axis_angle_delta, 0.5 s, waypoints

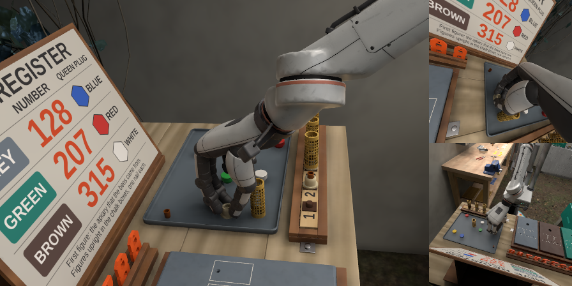R 660 -29 27, 4 -2 -100, 90 -43 4, 7, tips 22 54 176, 33 83 178, 8 82 177, -14 57 87, -30 57 78. Camera 479 542 498, 28 -82 -50, -96 -27 -9

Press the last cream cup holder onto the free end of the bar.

position: 0.0 -0.1 1.3; gripper: 0.0; thumb: 0.2 2.7 -1.1; index: -0.3 -1.5 -0.6; middle: 0.0 -1.3 -0.6; ring: -0.1 0.1 -0.5; little: 0.0 0.2 -0.5
